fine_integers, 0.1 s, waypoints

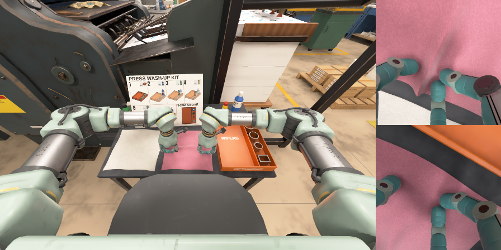R 442 -91 15, -2 0 -100, -100 3 2, 35, tips 0 -56 146, 9 5 147, -9 5 147. L 447 91 15, -2 0 -100, -53 -85 1, 20, tips 0 10 147, 31 -17 146, -8 -5 146. Base. Head 0 48. Camera 104 0 599, 67 0 -75, 0 -100 0
44181,-9137,1522,21767,-22373,-228,3532,0,-5613,14627,918,527,14660,-882,526,14654,44684,9138,1549,30174,-8566,-266,2046,0,1014,14651,3052,-1704,14603,-816,-506,14649,0,0,0,6,8392

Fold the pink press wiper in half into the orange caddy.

44131,-9171,1189,21621,-22383,-363,3561,0,-5644,14639,884,516,14671,-884,517,14671,44521,9220,1277,30158,-8567,-450,779,0,995,14643,1221,-669,14267,-840,-509,14664,2,-49,-9,54,8265
